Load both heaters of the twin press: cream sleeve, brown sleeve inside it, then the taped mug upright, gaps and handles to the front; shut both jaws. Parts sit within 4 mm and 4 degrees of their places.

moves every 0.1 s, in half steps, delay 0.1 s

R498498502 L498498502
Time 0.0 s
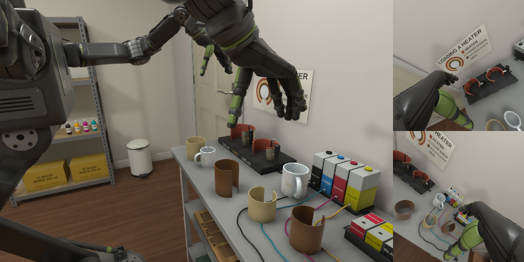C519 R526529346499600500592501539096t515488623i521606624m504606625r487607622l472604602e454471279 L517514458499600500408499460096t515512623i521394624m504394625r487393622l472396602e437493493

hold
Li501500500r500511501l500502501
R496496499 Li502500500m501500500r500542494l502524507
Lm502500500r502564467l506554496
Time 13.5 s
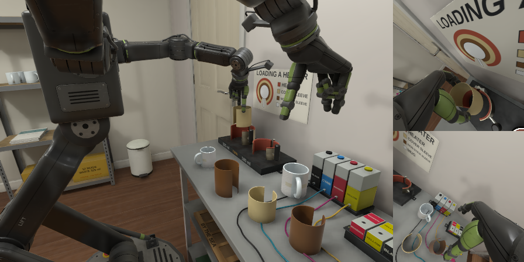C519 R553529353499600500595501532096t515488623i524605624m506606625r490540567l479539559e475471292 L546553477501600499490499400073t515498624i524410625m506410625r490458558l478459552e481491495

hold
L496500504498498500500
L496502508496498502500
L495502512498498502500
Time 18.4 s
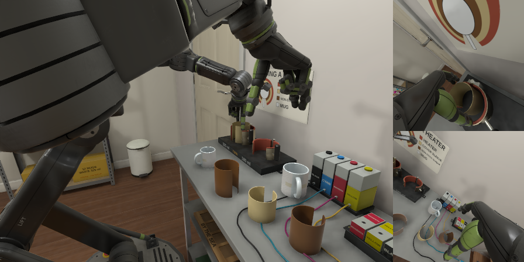C519 R536527355500600500594500533096t515488623i524605624m506606625r490540567l479539559e472500287 L545572479501600500492501400093t515507624i524399625m506399625r490460566l479461559e482501493

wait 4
R496496502
hold
R496496502
hold
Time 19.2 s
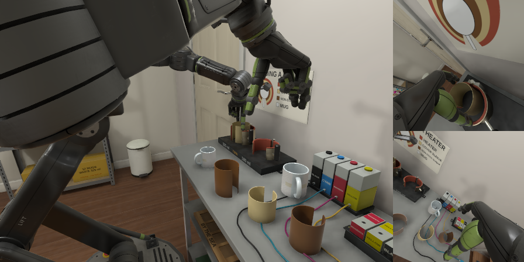C519 R536526355500600500595500533096t515488623i524605624m506606625r490540567l479539559e472500287 L546572479501600501492501400093t515507624i524399625m506399625r490460566l479461559e482501493

hold
R498504504500506500500 L496488502
R498514504500514498500 L496476500
R496528508500528498500 L490458499
R495544510500540500500t500505501i500493501m500494500 L478444499
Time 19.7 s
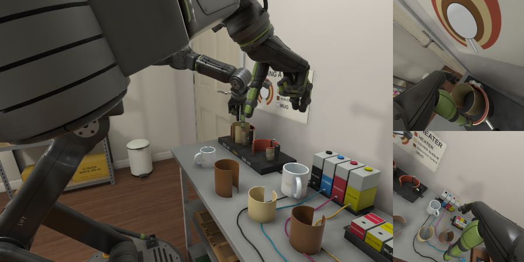C519 R536528356500600500597500525096t515488623i524605624m506606625r490540567l479539559e472499287 L545569478501600500492501400093t515507624i524399625m506399625r490460566l479461559e481500493

R497554512500552500500t500510501i500492501m500489500 L462438498500500502500e488458527
R497562512500560500500t500508501i500493501m500495500e552370537 L446440495
R497568514500564500500t500505500i500496500m500495500e580378567 L442446493
R499570516502568500500t500507501i500496500m500497500r500500499 L446452493e487454521
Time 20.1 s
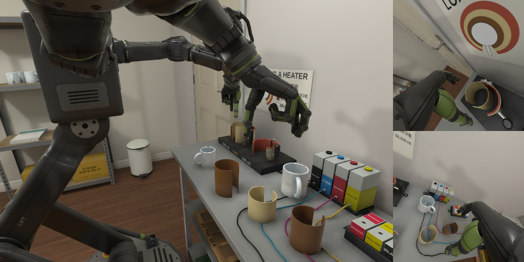C519 R536542357500600499599500485086t515497624i524597626m506598625r490540567l479539559e478479291 L536556477501600501492501400093t515507624i524399625m506399625r490460566l479461559e479492500

R499572518502570500500t500501500i500499500m500498500 L460466494e489452511
R497574516502570498500m500499500 L472478496e494464504
R497574516500568498500 L484488499
R497572514500568500500
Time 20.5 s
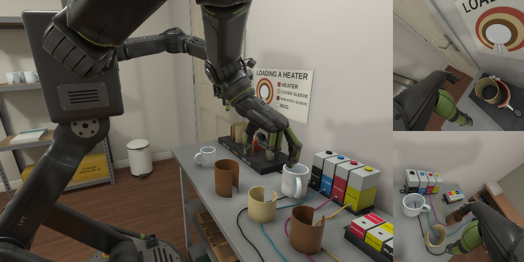C519 R536556361500600500582500443081t515499625i524595626m506596625r490540566l479539559e500467312 L529550476500600501492501400093t515507624i524399625m506399625r490460566l479461559e476483503

R497564514500562500500
R495552510500552500500e542514575 L498498500
R496536508502536500500e526492566
R498520506500522498500e515486547
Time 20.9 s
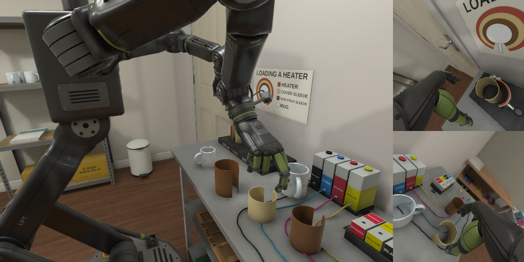C519 R536572363500600499546500411082t515498624i524596626m506596625r490540566l479539559e514472330 L528550476500600501492501400093t515507624i524399625m506399625r490460566l479461559e476482504

R498508502500512498500e508494529
R498500500500504500500
hold
hold
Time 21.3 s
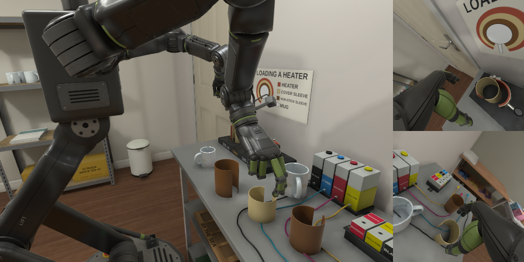C519 R536574364500600500539500408082t515498624i524596626m506596625r490540566l479539559e516470337 L528549476500600501492501400093t515507624i524399625m506399625r490460566l479461559e476482504

R498508502e505500520
R496518502500500500500e508496535
R496516500e506496526
hold
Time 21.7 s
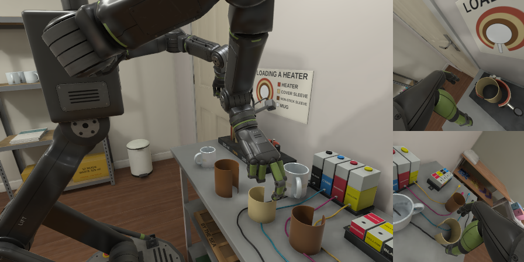C519 R535577364500600500539500408082t515498624i524596626m506596625r490540566l479539559e517470341 L528549476500600501492501400093t515507624i524399625m506399625r490460566l479461559e476482504

hold
hold
Rt500505500i500496500m500495500
hold
